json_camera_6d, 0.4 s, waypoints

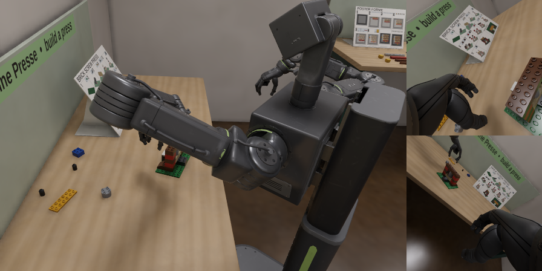R 276 -189 1273, -8 82 56, -100 -7 -4, 40, tips 13 13 105, 20 65 105, 5 65 105, -9 34 55, -18 33 50. L -173 29 996, -7 83 56, 82 36 -44, 45, tips 12 -10 104, 21 -68 106, 4 -68 106, -8 -33 55, -18 -33 50. Base. Camera 737, 8 -83 -56
{"right": {"position": [0.276, -0.189, 1.273], "rotation": [-0.008, 0.563, -0.826, -0.997, -0.069, -0.037], "gripper": 0.040, "thumb": [0.013, 0.013, 0.105], "index": [0.020, 0.065, 0.105], "middle": [0.005, 0.065, 0.105], "ring": [-0.009, 0.034, 0.055], "little": [-0.018, 0.033, 0.050]}, "left": {"position": [-0.173, 0.029, 0.996], "rotation": [0.565, -0.427, 0.706, 0.822, 0.362, -0.439], "gripper": 0.045, "thumb": [0.012, -0.010, 0.104], "index": [0.021, -0.068, 0.106], "middle": [0.004, -0.068, 0.106], "ring": [-0.008, -0.033, 0.055], "little": [-0.018, -0.033, 0.050]}, "base": [0.000, 0.000, 0.000]}

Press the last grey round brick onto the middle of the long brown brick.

{"right": {"position": [0.276, -0.188, 1.273], "rotation": [-0.008, 0.564, -0.826, -0.997, -0.069, -0.037], "gripper": 0.040, "thumb": [0.013, 0.013, 0.105], "index": [0.020, 0.065, 0.106], "middle": [0.005, 0.066, 0.106], "ring": [-0.009, 0.034, 0.055], "little": [-0.017, 0.033, 0.049]}, "left": {"position": [-0.280, 0.102, 0.946], "rotation": [0.919, -0.158, 0.361, 0.387, 0.539, -0.748], "gripper": 0.044, "thumb": [0.013, -0.011, 0.104], "index": [0.020, -0.068, 0.105], "middle": [0.005, -0.067, 0.105], "ring": [-0.008, -0.033, 0.056], "little": [-0.018, -0.033, 0.049]}, "base": [0.000, 0.000, 0.000]}
